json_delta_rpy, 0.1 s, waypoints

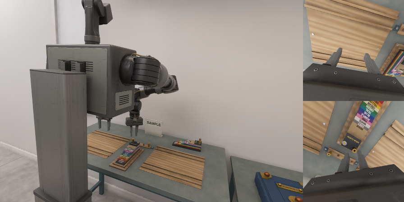R 404 -21 972, 1 0 -100, -72 69 0, 25. L 380 221 972, 0 0 -100, 6 -100 0, 68. Base. Camera -495 -549 1437, 89 41 -21, 43 -90 7

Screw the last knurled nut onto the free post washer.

{"right": {"position": {"x": 22.6, "y": -16.4, "z": 20.1}, "rotation": {"roll": 0.3, "pitch": 0.3, "yaw": 30.6}}, "left": {"position": {"x": -0.1, "y": -0.8, "z": 0.8}, "rotation": {"roll": 0.1, "pitch": 0.0, "yaw": 0.0}}, "base": {"forward": -0.4, "left": 0.0, "turn_left": 0.0}}
